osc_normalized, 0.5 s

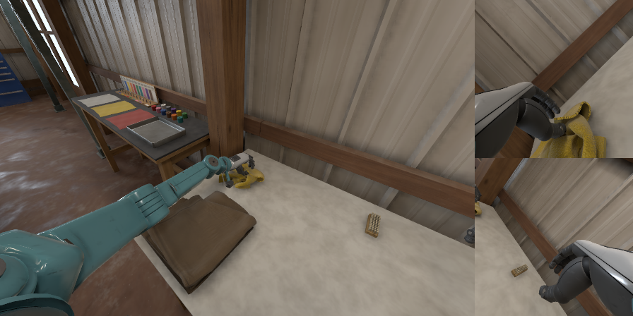R 501 -276 247, 37 7 -93, 91 16 37, 38, tips 16 20 124, 21 73 125, 4 73 126. L 727 296 63, 50 -18 -85, -80 29 -53, 21, tips 15 -29 125, 21 -64 125, 4 -65 125. Base. Head 28 36. Camera 142 41 588, 72 38 -59, 47 -88 0

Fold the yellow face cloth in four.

[0.000, 0.000, 0.000, 0.000, 0.000, 0.000, 0.21, 0.000, 0.000, 0.000, 0.000, 0.000, 0.000, 0.000, 0.000, 0.000, -0.026, 0.011, -0.017, 0.000, 0.000, 0.000, 0.82, 0.001, -0.026, -0.001, 0.000, 0.033, -0.001, 0.000, 0.028, 0.000, 0.000, 0.000, 0.000, 0.000, 0.000]
